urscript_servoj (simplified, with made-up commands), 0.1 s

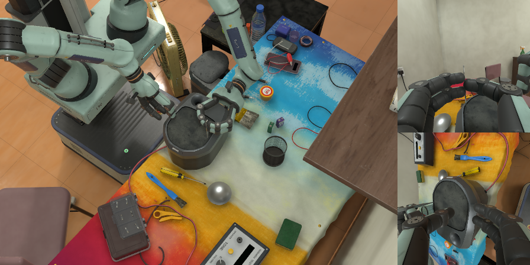R joints 6 13 40 144 -98 46 -92, 470 -107 878, 55 2 -84, -84 -3 -55, 40, tips 0 -32 177, 15 31 178, -15 30 178. L joints -7 55 -9 94 -62 -96 151, 637 -87 918, 3 -100 6, -100 -3 0, 0, tips 0 11 158, 15 -7 160, -15 -7 160. Torso joints 368. Camera 1104 -688 2341, -30 35 -89, 82 58 -4
right: servoj([0.1049, 0.2214, 0.6962, 2.5064, -1.7108, 0.7998, -1.6037])
right: rq_move(189)
right: set_thumb([0.000, -0.032, 0.177])
right: set_index([0.015, 0.031, 0.178])
right: set_middle([-0.015, 0.030, 0.178])
left: servoj([-0.1242, 0.9621, -0.1610, 1.6392, -1.0887, -1.6815, 2.6269])
left: rq_move(255)
left: set_thumb([0.000, 0.011, 0.158])
left: set_index([0.015, -0.007, 0.160])
left: set_middle([-0.015, -0.007, 0.160])
set_torso([0.368])

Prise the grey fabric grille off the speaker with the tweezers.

right: servoj([0.1044, 0.2193, 0.6974, 2.5056, -1.7063, 0.8002, -1.6073])
right: rq_move(188)
right: set_middle([-0.015, 0.031, 0.179])
left: servoj([-0.1169, 0.9340, -0.1799, 1.6640, -1.0872, -1.7118, 2.6416])
left: set_thumb([0.000, -0.012, 0.141])
left: set_index([0.015, 0.014, 0.143])
left: set_middle([-0.015, 0.012, 0.148])
